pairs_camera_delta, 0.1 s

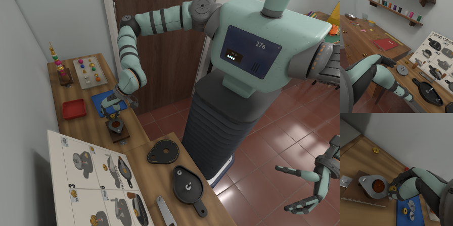R -232 10 682, -8 65 76, -99 4 -14, 13, tips 13 27 105, 20 51 106, 6 53 106. L 306 200 450, -92 16 37, 6 -86 50, 81, tips 13 10 103, 18 -89 104, 3 -89 105. Base. Camera 601, 8 -65 -76

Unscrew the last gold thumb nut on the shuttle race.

R: position x=+0 y=+0 z=+0 rotation rx=+1.1 ry=-10.7 rz=-13.1 grip=-13 thumb thumb_x=+1 thumb_y=+9 thumb_z=-3 index index_x=-1 index_y=-5 index_z=-2 middle middle_x=-1 middle_y=-4 middle_z=-2 | L: position x=+0 y=+1 z=+0
